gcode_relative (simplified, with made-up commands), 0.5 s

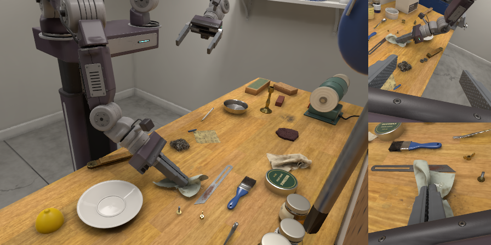R 631 -214 918, 74 33 -59, 41 -91 0, 2. L 382 124 1180, 21 -87 -44, -96 -27 8, 110. Camera 949 -641 1395, -53 69 -49, 77 63 6

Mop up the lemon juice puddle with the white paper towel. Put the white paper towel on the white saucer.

T1 G91 G1 X2.4 Y-5.6 Z0.0 A0.0 B0.0 C0.0 S2.7
